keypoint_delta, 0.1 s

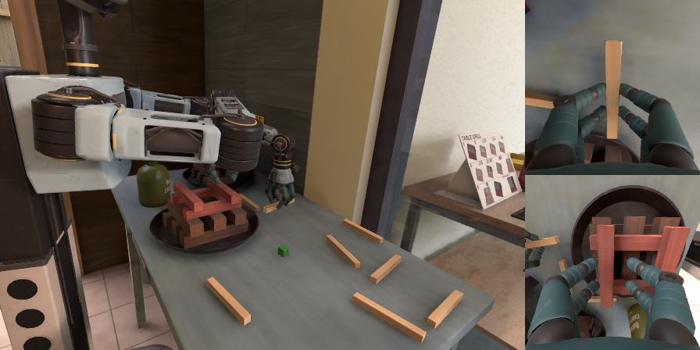R -108 293 832, 0 100 0, -82 0 -57, 37, tips 19 -27 131, 19 27 131, -19 27 131, -19 -27 131. L 81 423 945, 0 100 0, 70 -1 -72, 11, tips 19 14 130, 19 -14 131, -19 -14 131, -19 14 131. Base. Camera 1321, 2 32 95, 100 -5 0

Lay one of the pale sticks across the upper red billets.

R511494436496501497504501501t500500500i500500500m500500500r500499500 L477439493492499508508499492t500479489i500534479m500533479r500467480 B500500500
